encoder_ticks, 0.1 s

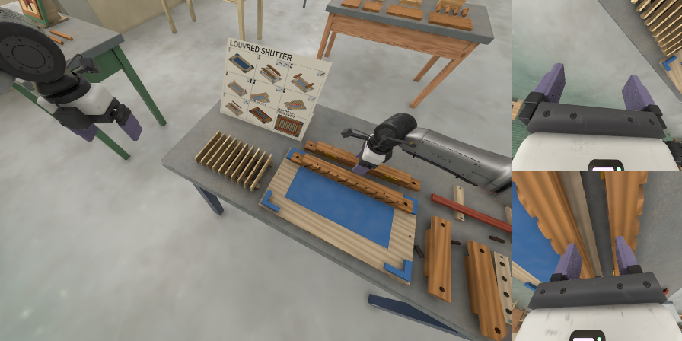R joints 92 58 -105 92 -90 76 -28, 545 -388 60, 0 0 -100, 88 -48 0, 56. L joints 117 56 -102 102 107 -97 45, 501 323 290, 0 0 -100, 0 -100 0, 94. Torso joints 307. Base. Head -1 61. Camera 226 -1 587, 49 -1 -87, -2 -100 0
3090,2708,850,3092,1029,2914,1733,56,3379,2687,884,3203,3262,942,2558,94,307,0,0,2048,2037,2739

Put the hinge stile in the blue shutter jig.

3074,2682,860,2984,1047,2912,1639,66,3379,2688,884,3203,3262,941,2558,94,307,0,0,2048,2037,2739
